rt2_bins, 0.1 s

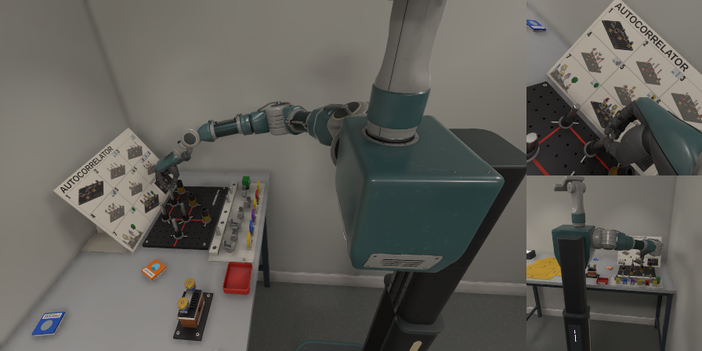R 666 -389 104, 10 5 -99, 96 25 11, 3, tips 16 36 124, 24 54 126, 7 54 125, -10 43 56, -22 42 51. Base. Camera 207 386 698, 10 -81 -57, -99 -9 -5

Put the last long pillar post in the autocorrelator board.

0 128 128 126 128 128 128 255 128 128 128 128 128 128 128 128 128 128 128 128 128 128 128 128 128 128
